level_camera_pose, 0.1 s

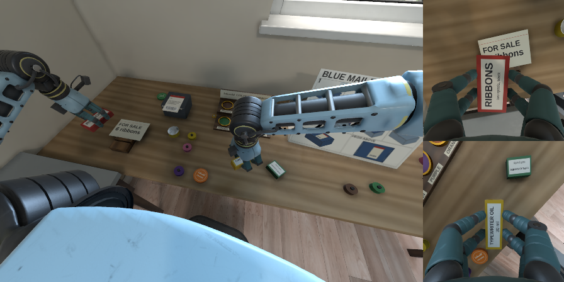R 115 430 227, 18 98 10, 46 0 -89, 24, tips 18 -19 131, 19 21 131, -19 21 131, -19 -20 131. L -435 393 376, 7 98 18, 91 1 -41, 46, tips 18 30 131, 19 -33 131, -19 -34 131, -19 30 131. Base. Head 20 55. Camera 536, 0 82 57, 100 0 0
R529608307518598510546500411024t500500500i500500500m500500500r500500500 L391598344507598518591501459046t500500500i500500500m500500500r500500500 B500500500 E500500

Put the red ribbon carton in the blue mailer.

R533602306518598511549500413010t500510497i500485495m500487495r500513496 L411598340508598517592500460032t500494499i500515497m500509499r500489498
